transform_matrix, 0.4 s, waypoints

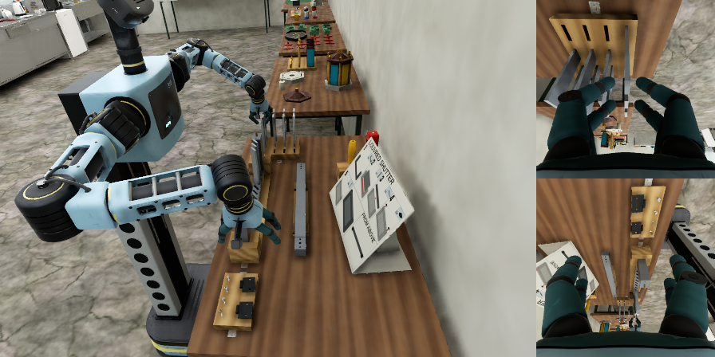R 398 -363 341, 0 31 -95, -100 1 0, 112, tips 19 -66 131, 19 66 131, -19 66 131, -19 -66 131. L 333 498 219, 0 44 -90, -100 1 0, 26, tips 18 21 131, 19 -21 131, -19 -21 131, -19 21 131. Base. Camera 528 -900 892, -11 80 -59, 99 8 -8
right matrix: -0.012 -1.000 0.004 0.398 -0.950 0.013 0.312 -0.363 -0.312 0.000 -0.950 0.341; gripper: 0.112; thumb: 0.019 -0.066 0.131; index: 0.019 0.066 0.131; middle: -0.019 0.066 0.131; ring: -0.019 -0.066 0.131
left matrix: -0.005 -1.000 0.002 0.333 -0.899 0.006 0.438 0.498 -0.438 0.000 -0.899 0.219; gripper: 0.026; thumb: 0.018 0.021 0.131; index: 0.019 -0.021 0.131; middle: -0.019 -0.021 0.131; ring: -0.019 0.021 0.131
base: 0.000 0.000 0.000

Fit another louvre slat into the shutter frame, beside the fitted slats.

right matrix: -0.013 -1.000 0.003 0.398 -0.950 0.013 0.312 -0.363 -0.312 0.001 -0.950 0.340
left matrix: -0.006 -1.000 0.002 0.333 -0.899 0.006 0.438 0.499 -0.438 0.001 -0.899 0.194; gripper: 0.012; thumb: 0.018 0.013 0.131; index: 0.019 -0.015 0.131; middle: -0.019 -0.015 0.131; ring: -0.019 0.012 0.131
